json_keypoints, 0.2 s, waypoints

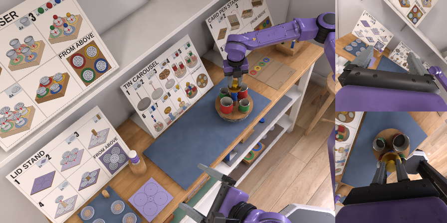R 460 -421 195, 0 0 -100, -97 -25 0, 28. L 518 183 478, 83 -49 -26, -35 -83 44, 94. Camera 423 466 1173, 24 -57 -79, -97 -20 -15
{"right": {"points": [459.7, -420.8, 315.1, 483.2, -415.0, 195.1, 436.4, -426.9, 195.1]}, "left": {"points": [418.4, 241.6, 509.1, 498.5, 135.8, 502.8, 538.3, 230.4, 453.2]}}

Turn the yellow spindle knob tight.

{"right": {"points": [459.9, -420.8, 315.0, 479.0, -416.3, 195.0, 440.8, -425.7, 195.1]}, "left": {"points": [418.4, 241.4, 509.1, 498.6, 135.7, 502.7, 538.4, 230.3, 453.1]}}
